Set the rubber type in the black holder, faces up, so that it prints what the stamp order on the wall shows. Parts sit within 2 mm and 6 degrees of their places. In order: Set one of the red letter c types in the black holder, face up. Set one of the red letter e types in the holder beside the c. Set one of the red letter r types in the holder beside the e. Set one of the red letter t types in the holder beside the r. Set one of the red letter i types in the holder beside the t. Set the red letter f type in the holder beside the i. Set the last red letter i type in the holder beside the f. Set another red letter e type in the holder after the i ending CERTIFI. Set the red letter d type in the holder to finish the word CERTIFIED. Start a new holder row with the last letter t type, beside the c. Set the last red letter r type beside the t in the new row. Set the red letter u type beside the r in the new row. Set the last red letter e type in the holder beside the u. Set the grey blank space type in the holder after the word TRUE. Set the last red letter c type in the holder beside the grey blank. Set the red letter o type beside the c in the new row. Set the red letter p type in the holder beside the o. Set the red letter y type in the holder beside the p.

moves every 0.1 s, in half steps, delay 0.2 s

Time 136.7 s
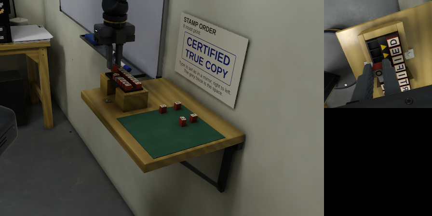C527 R471591492500600500585499553016e429478443

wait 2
R498512499
R498524499
R498524499
R498520499
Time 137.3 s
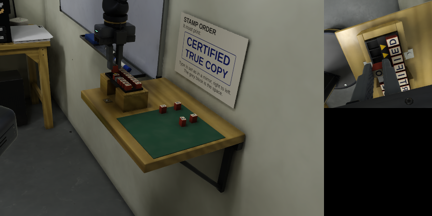C527 R471592492501600500585499553016e430478443

R498514499
R501510498
hold
hold
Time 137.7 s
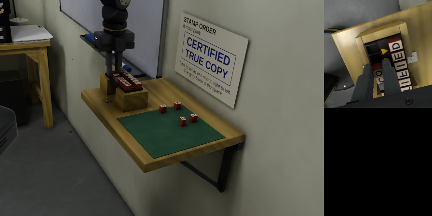C527 R471597492501600500585499553016e431480445

hold
R501500498498500499510
R501500498498500499507
hold
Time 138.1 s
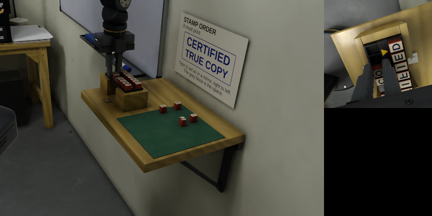C527 R471597492500600500585499553017e431480445

R498498499
R498490499
R498478499
R510464492500510500500
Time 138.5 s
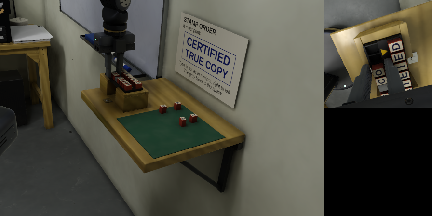C527 R471597492501600500585500553023e431480446

R530454476500528500500
R555464457500550500500
R578490439500566500500
R590514431500574500500
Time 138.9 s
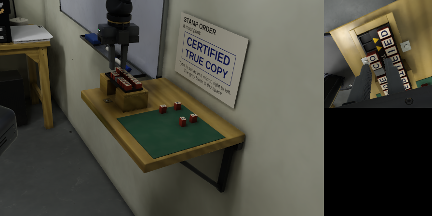C527 R475589489501600500592499539023e430478442

R594526428500576500500
R593530430500576500500
R590532431498576499500
R589534428498576499500
